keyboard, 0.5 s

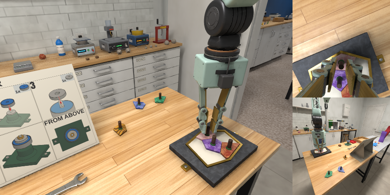R 202 378 477, 0 100 0, 100 0 7, 24. Camera 446, -2 48 88, 100 3 0

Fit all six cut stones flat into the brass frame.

> a48 r33 w11 z25
